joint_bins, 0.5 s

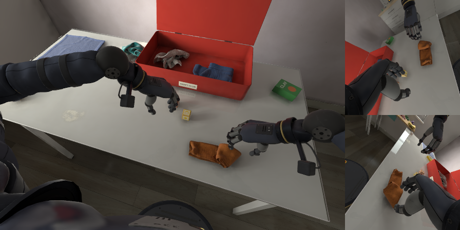R joints 65 64 -83 125 87 -49 -25, 386 -146 97, 0 0 -100, 17 99 0, 49, tips 15 15 125, 21 79 126, 4 80 125, -13 79 122, -27 81 110. L joints 67 61 -73 127 77 -58 4, 427 135 161, 0 1 -100, -48 88 0, 44, tips 15 -17 124, 21 -77 125, 4 -76 125, -13 -77 121, -28 -79 109. Torso joints 639. Base. Head 15 55. Camera 120 19 600, 55 15 -82, 26 -97 0

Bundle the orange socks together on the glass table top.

113 133 125 137 90 153 169 121 128 125 128 128 128 128 128 126 128 128 128 128 128 128 128 128 128 128 128 128 128 128 117 128 128 128 128 128 128 128 128 128 128 128 128 128 128 128 128 128 128 128 128 128
